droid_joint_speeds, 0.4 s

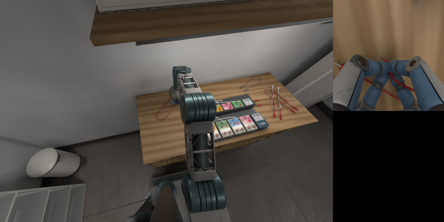R joints -90 7 49 67 1 63 -134, 116 659 38, 1 1 -100, -80 -60 -1, 5, tips 0 -9 154, 11 0 157, 0 14 157, -12 0 158. Torso joints 521. Base. Head 78 60. Camera -46 228 696, 10 49 -87, 98 -21 0

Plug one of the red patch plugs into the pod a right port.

[0.00, 0.00, -0.03, 0.00, 0.00, 0.02, 0.00, 1.00, 0.000, -0.004, 0.003, 0.000, 0.000, 0.000, 0.000, 0.000, 0.000, 0.000, 0.000, 0.000, 0.000, 0.000, 0.000, 0.000, 0.00, 0.00]
